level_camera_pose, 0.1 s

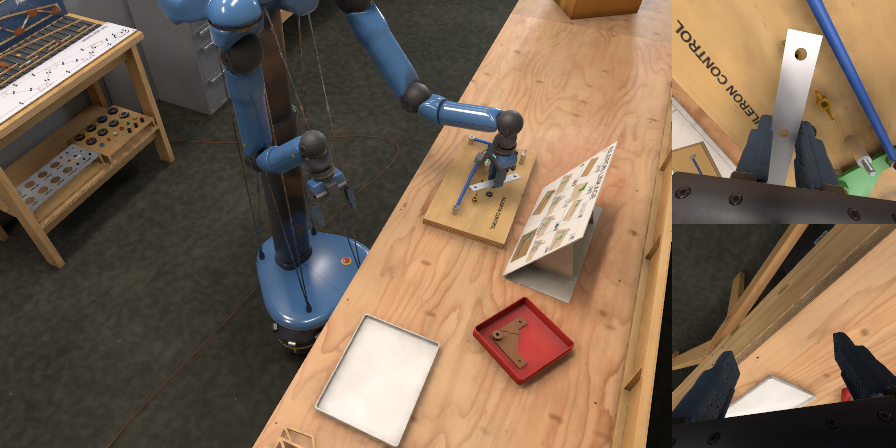R -36 1118 1052, 25 94 -25, 87 -11 49, 94. L 469 1187 1244, 0 100 -1, -32 1 95, 25. Base. Camera 1286, -3 74 67, 100 3 0
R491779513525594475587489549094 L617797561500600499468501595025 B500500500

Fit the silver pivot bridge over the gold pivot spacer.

L622795571500600500467500594000
